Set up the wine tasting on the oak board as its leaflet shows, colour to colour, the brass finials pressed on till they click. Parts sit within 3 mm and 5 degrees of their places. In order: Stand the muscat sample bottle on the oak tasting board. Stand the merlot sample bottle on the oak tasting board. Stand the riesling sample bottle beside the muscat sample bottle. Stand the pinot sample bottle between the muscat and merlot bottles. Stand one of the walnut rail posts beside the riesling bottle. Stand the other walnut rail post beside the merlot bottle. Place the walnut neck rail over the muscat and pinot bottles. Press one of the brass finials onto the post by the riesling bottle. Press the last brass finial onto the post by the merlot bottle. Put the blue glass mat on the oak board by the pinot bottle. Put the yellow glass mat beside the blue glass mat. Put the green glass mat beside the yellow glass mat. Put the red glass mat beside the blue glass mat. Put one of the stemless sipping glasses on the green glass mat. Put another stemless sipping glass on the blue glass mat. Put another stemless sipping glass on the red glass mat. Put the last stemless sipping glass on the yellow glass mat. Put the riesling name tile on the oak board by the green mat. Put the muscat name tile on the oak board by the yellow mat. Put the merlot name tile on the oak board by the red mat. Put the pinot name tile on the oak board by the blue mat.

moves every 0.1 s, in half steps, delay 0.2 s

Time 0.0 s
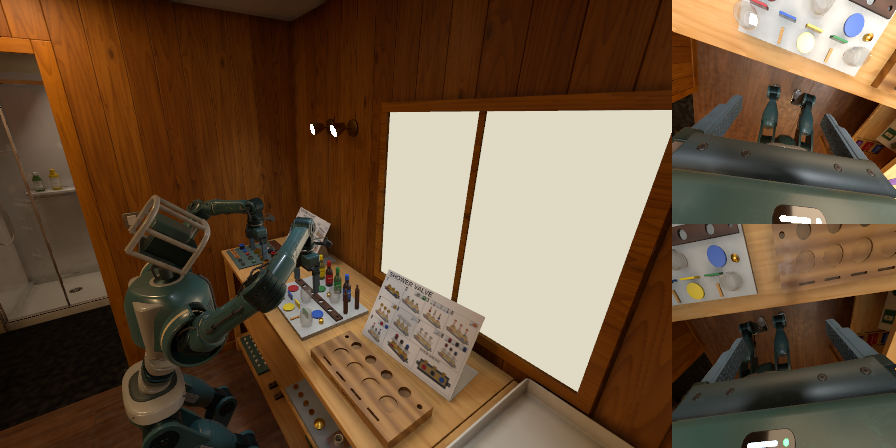C520 R476645481500600499561500421110e458604410 L418646549500600500561500421110e348605576

hold
R500496500 L500496500
R500484500e500484500 L500484500e500484500
R500468500e500466500 L500468500e500466500
R500454500e500456500 L500456500e500456500
R500446500e499454503 L500448500e501454497
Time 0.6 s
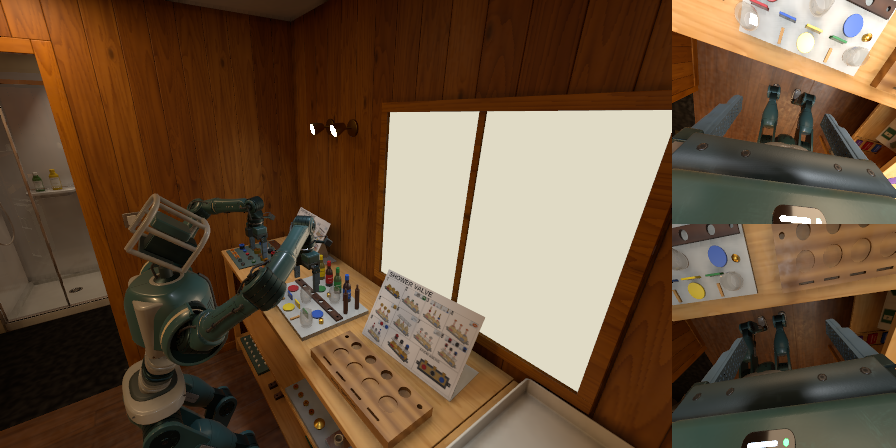C520 R476641481500600499561500421110e458600410 L418643549500600500561500421110e348602576

R500450500e498456501 L500448500e501456497
R500458500e500458500 L500456500e500460500
R500460500e500460500 L500460500e500460500
R500462500e500460500 L500462500e500460500
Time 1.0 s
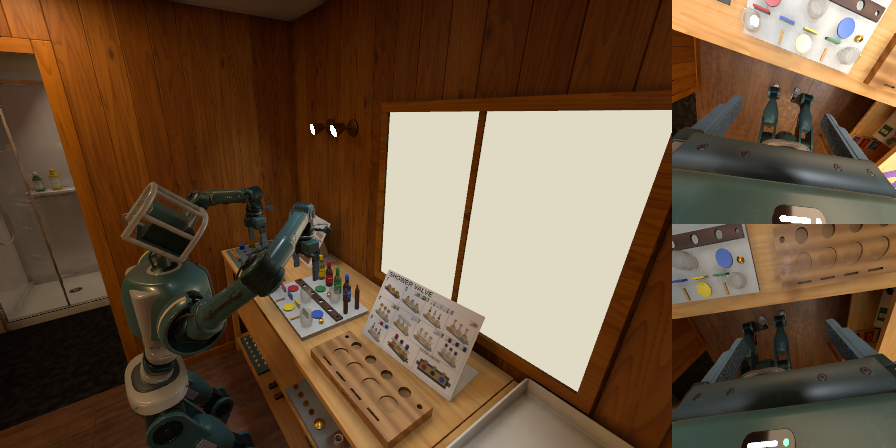C520 R476630480500600499561500421110e457591410 L418632549500600500561500421110e348592575

R500460500e500460500 L500460500e500460500
R500460500e500460500 L500460500e500460500
R500464500e502462499 L500464500e499462503
R500476500e503464496 L500476500e499464503
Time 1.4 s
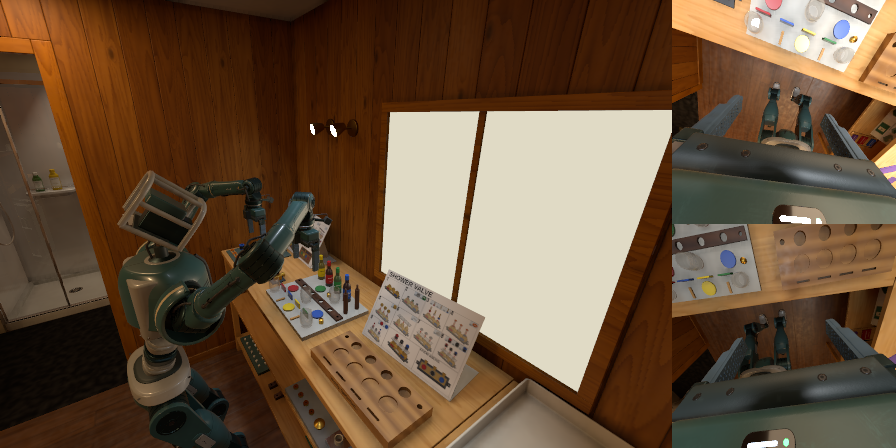C520 R476621480500600499561500421110e457582410 L418623549500600500561500421110e348583575

L500490500
hold
R500500500
hold
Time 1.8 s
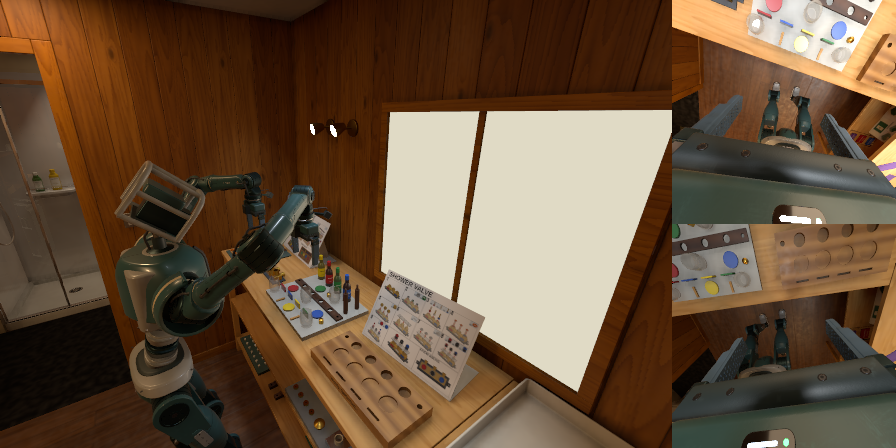C520 R476619480500600499561500421110e458578410 L418620549500600500561500421110e348579576

hold
hold
B499499505
B498497514
B497494524
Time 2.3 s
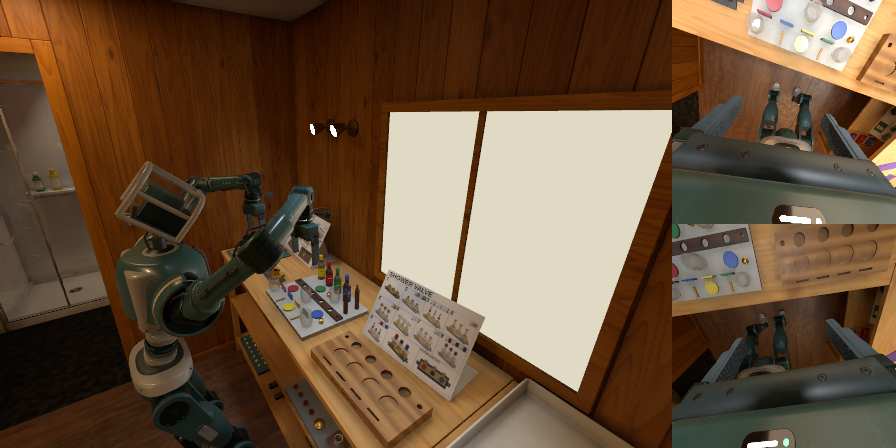C520 R476618481500600499561500421110e458577410 L418620549500600500561500421110e348579575

B495492532
B494490540
B493489549
B492487556
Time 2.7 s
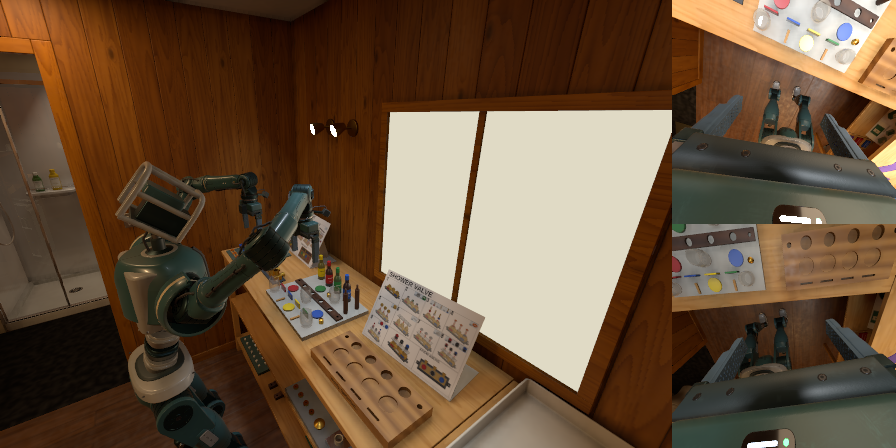C520 R474618487500600499567500426110e463577416 L411620550500600500567500426110e338579570

B491485562
B490484568
B490483572
B489482576
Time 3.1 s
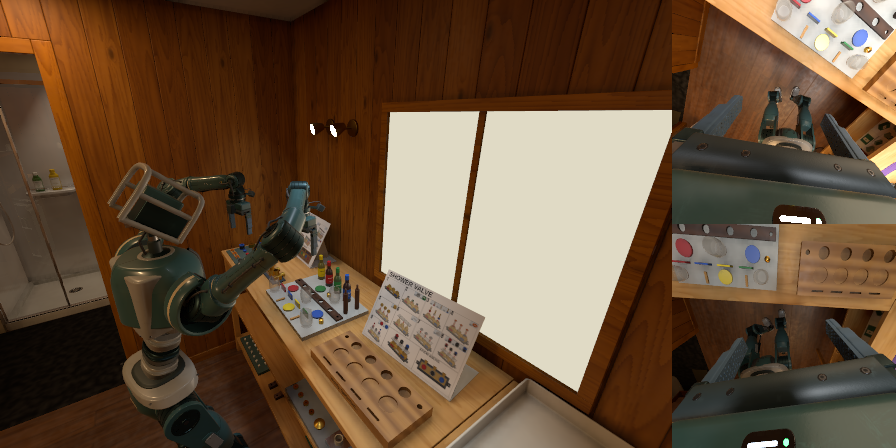C520 R470618500500600499579499439110e471577430 L396620552501600500579499439110e320579558

B489481579
B489481581
B489481581
B489481580
